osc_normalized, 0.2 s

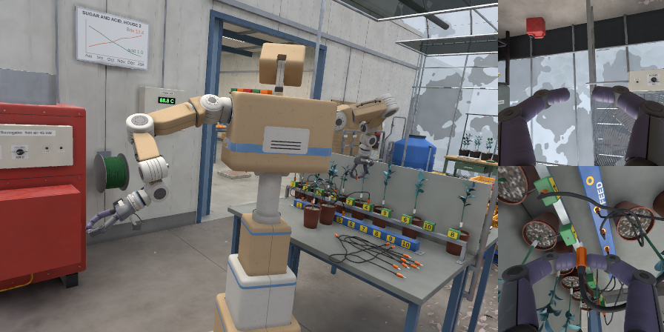R 248 -621 269, 19 1 -98, -5 100 0, 7, tips 0 -12 129, 0 12 130. L -276 680 212, -18 84 -51, -98 -21 0, 25, tips 0 21 130, 0 -20 131. Base. Camera -1285 517 625, 94 -30 -18, -29 -95 9

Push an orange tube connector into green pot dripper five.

[0.211, 0.039, 0.038, 0.008, 0.048, -0.279, 1.00, 0.000, 0.000, 0.000, 0.000, 0.000, 0.000, 0.003, 0.000, 0.001, 0.000, 0.000, 0.000, 0.61, 0.000, 0.000, 0.000, 0.000, 0.000, 0.000, 0.000, 0.000, 0.000]
